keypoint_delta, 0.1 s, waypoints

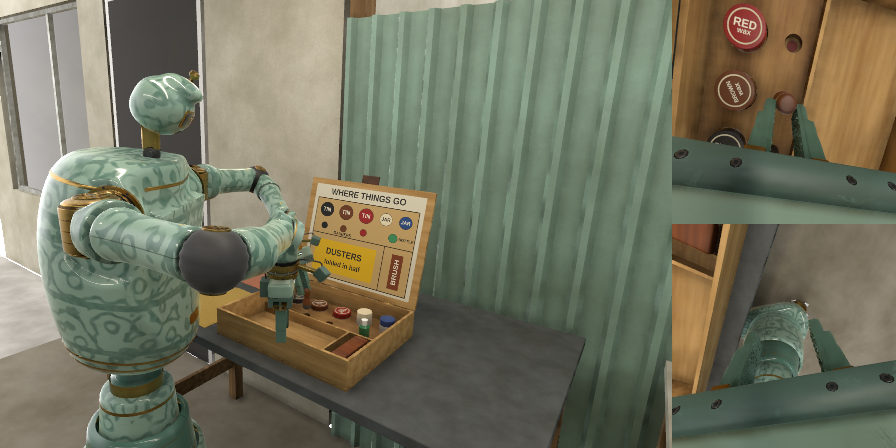R -97 439 855, 1 100 0, 3 0 -100, 53. L -77 499 1225, 31 93 -22, -58 0 -81, 20. Base. Camera 599, 1 23 97, 100 -4 0

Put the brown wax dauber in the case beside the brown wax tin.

R500500500 L499517499503500505497500497 B500500500
